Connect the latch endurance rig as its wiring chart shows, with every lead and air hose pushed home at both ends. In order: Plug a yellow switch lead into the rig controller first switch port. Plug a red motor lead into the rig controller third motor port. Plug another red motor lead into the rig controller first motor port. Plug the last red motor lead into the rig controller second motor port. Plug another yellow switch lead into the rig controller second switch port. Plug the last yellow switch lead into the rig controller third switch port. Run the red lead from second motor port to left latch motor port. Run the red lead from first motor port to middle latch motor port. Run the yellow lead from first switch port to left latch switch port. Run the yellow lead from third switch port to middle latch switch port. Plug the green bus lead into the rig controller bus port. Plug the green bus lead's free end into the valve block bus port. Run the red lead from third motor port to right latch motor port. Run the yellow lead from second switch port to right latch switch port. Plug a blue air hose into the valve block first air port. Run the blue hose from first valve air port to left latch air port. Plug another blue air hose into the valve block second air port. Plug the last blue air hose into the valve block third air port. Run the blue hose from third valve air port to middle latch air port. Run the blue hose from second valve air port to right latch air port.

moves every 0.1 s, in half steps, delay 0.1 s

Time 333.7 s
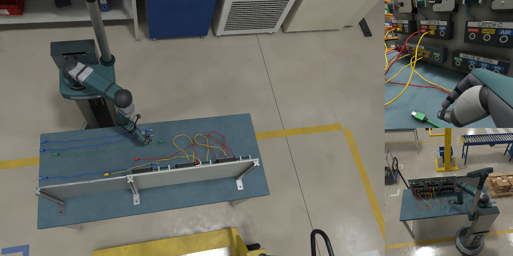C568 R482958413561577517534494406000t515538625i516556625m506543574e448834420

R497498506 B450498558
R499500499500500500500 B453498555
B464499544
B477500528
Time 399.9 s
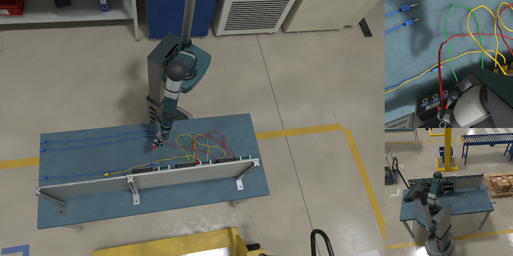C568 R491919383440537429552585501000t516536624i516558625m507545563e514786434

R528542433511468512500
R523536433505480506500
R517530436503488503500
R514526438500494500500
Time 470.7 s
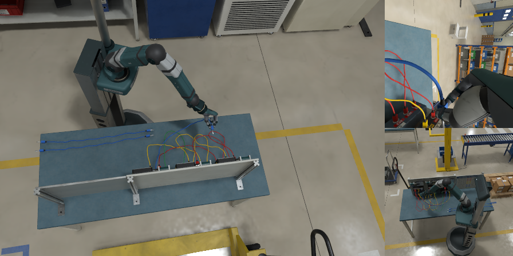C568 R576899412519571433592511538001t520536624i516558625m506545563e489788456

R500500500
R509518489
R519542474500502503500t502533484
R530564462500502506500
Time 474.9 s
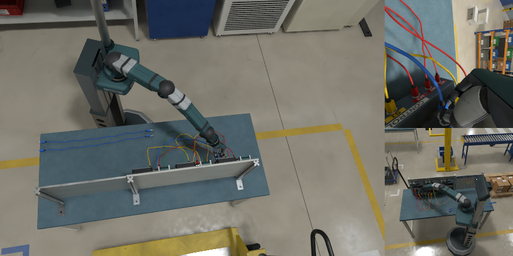C568 R591931372499575434591528530001t516536624i516558625m506545563e503835436

R502500496500500500500
hold
Rt504531486i506470484
R501500499t504527488i505473487
R501500501t502520493i503480492
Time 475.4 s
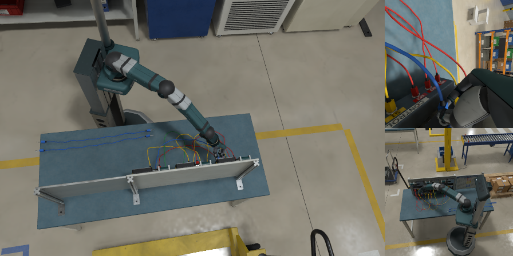C568 R591931372499575434591528530001t516536624i516558625m506545563e503835436

Rt501507498i501493498
R500498500t500499500i500501500
Rt500497500i500503500
Rt500496500i500504500
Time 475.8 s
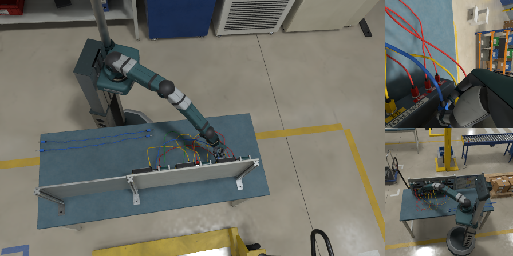C568 R590931372499575434591528530003t516534624i516560625m506545563e503834436

R500500500t500490500i500509500m500499505
Rt500492500i500509500m500499504
Rt499495500i499504500m500499508
Rm500499507
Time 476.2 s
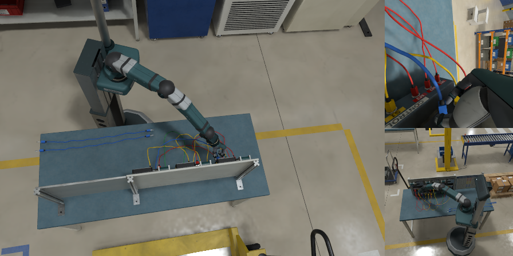C568 R590931372499575434591527530015t516526624i516568625m506544566e503834436

Rm500500503
R500500500500502497500i500499500m500500502
R497500506498506486500m500500502
R495502510497512473500m500500502
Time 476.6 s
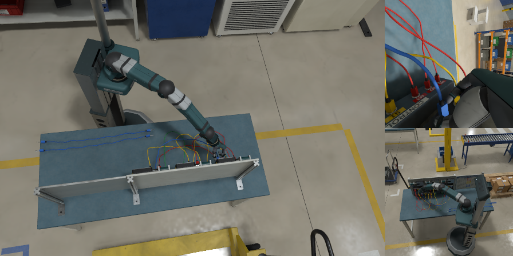C568 R591931372499575434592527529016t515525624i515569625m506543571e503834436

R494502514496514466500m500501502
R494500514496512463500
R494502514496512463500
R495502513499510466500
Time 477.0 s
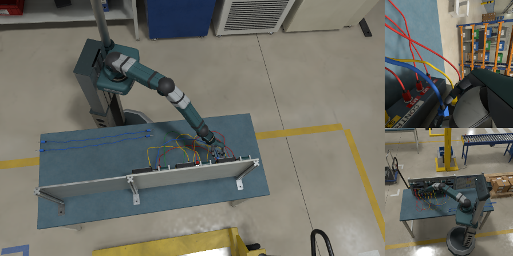C568 R590931375510573432598506520016t515525624i515569625m507544574e502829436

R497502508499506479500
hold
R500502500499500499500
Rt500505500i500495500
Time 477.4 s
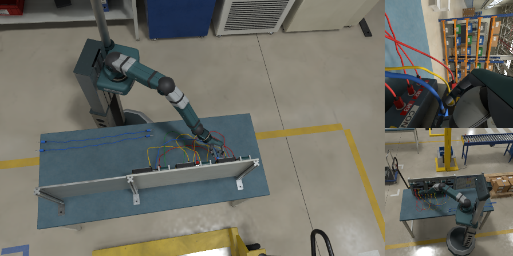C568 R590931376518570431598490515016t515525624i515569625m507544574e503828437

hold
Rt500505500i500495500
Rt500504500i500494500
Rt500504500i501495500
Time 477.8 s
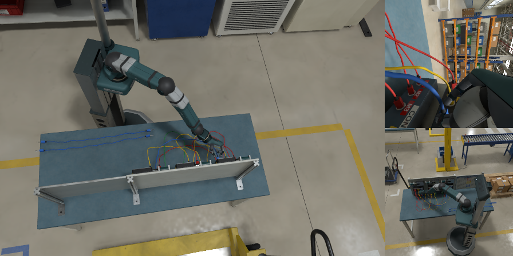C568 R590931376518569430598490515009t515529624i515564626m507544574e503828437

Rt500504500i501494500
Rt500504500i501494500
Rt500504500i501494500
Rt500504500i501494500
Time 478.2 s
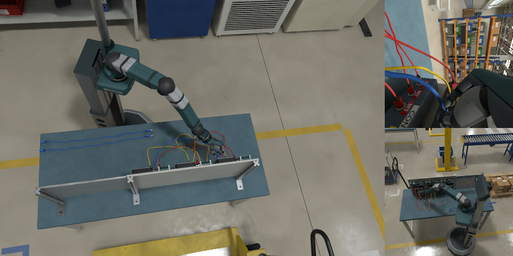C568 R590931376518569430598490516001t515534624i516557626m507544574e503828437

Rt500501500i500498499
Rt500509497i501490496m500500499
Rt501516494i502482493m500500497
Rt502521492i504477491
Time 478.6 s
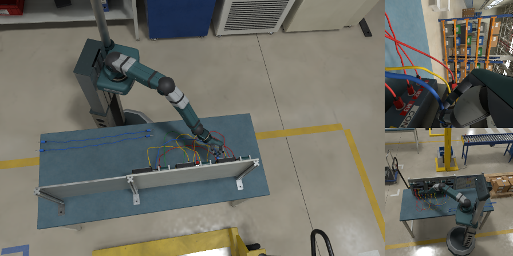C568 R590931376518569430598490516000t515536625i516555626m507544574e503828437

Rt502518494i504481493m500500497
Rt501512496i502487495m500500497
Rt501510497i502490496m500500497
Rt501511497i502488496m500500497
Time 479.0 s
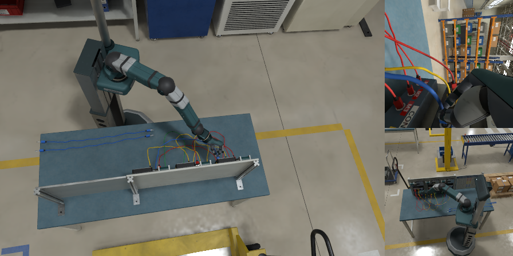C568 R590931376518569430598490516000t515536624i516553626m507544570e503828437

Rt501510497i502489496m500500497
Rt501511497i502488496m500500497
Rt501514496i502486495m500500497
Rt501511497i502489496m500500497
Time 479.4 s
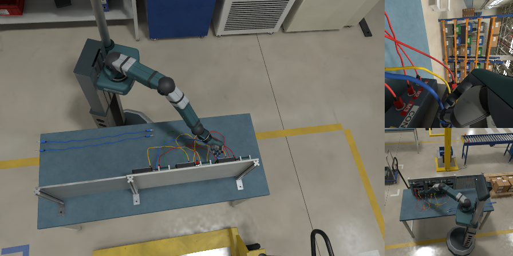C568 R590931376518569430598490516000t515536625i516554626m507544566e503828437

R500500497500500503500t501513496i502485495m500501498
R503498489502498514500t502516495i503483494m500501498
R507494478503494524500t502518494i504481493
R507496469502496523500t502520492i504479491
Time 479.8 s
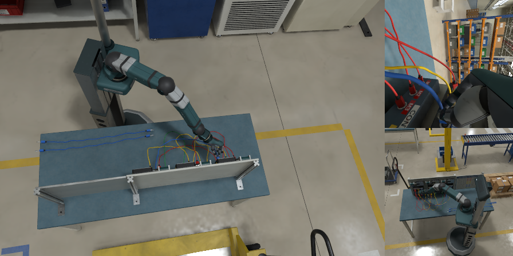C568 R590931376514571431598496517000t516536625i516553626m507545563e503828437

R506498462t500522491i504478490
R503500465t500523491
R501502475499500501500t500522492i504479491
Rt499518493i503481492m500500501
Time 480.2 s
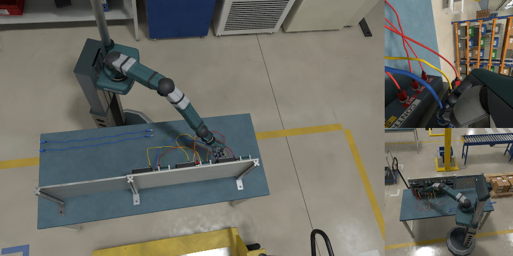C568 R591930373510573432598504518000t518537625i517553626m507545562e502830436

Rt499519493i503480492
Rt499515495i503483494
Rt499512496i503487495m500499502
R499502487t498509497i501491497m500499503
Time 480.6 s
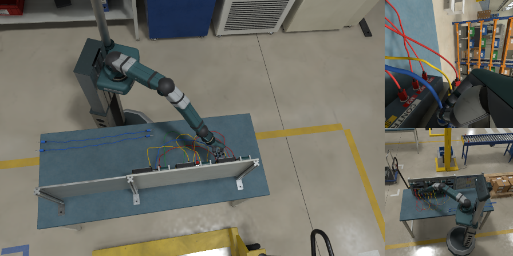C568 R591930373510572432598505519000t517537625i516553626m507545563e502830436

R500502494
R500500500500500500500i501490497m500500503
R500498500t499504498i501495498m500500504
R499500499500500500500t499496499i500505499m500500506
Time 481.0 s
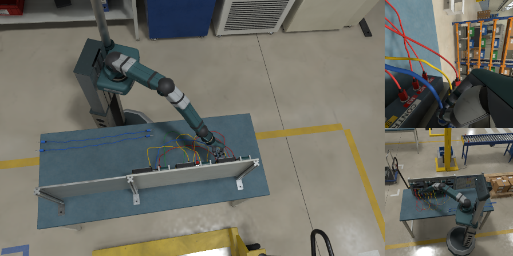C568 R590930373510573432598505519000t517537625i517554626m507544567e502829436

R500500500t499491500i498514500m500500506
Rt499491500i499512498
Ri499509499
Rt500498500i500502499
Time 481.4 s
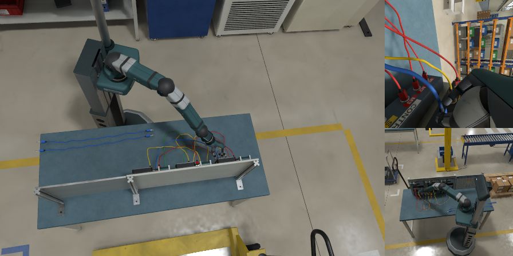C568 R590930373510573432598505519011t515529624i515565625m507544574e502829436

hold
Ri500499500
hold
R499500499
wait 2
R495480521500498500500
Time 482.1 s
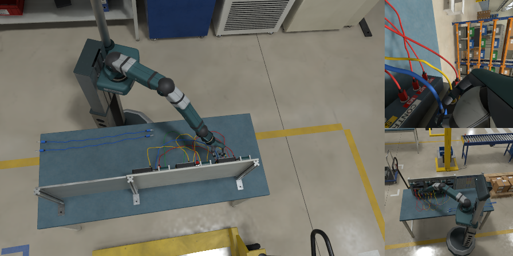C568 R590930373510573432598505519012t515528624i516566625m507544574e502829436

R487460542503498497500t500503500i500498500
R465456548513508493500t500508498i500494499
R443464539523522487500t500504500i500497500
R431476523532532482500i500498501
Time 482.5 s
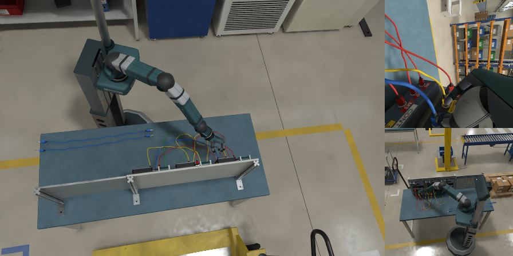C568 R587924380511575434598501518008t515531624i516563625m507544574e501819439

R429486511533536480500t500502500i500498500
R428492507533538480500t501515495i502485495m500500497
R428492507533538480500t500503500i501495500m500500501
R429492506532536482500i500500502
